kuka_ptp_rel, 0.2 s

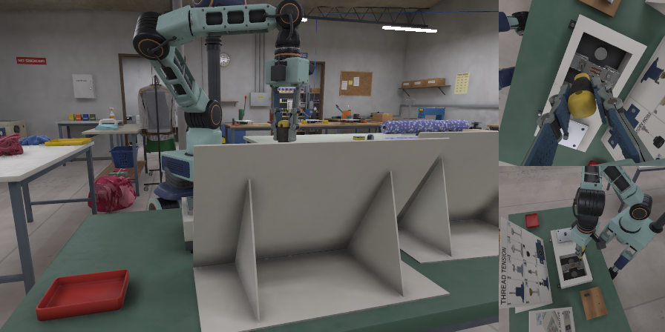R joints 67 56 103 105 -54 93 -56, 450 -40 247, 0 0 -100, 99 15 0, 31. Torso joints 358. Base. Camera 960 -654 318, -71 68 -20, 69 72 0

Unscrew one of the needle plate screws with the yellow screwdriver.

PTP_REL {A1 0.13, A2 0.00, A3 0.06, A4 0.09, A5 0.02, A6 0.00, A7 -0.02}
GRIP(0.2)
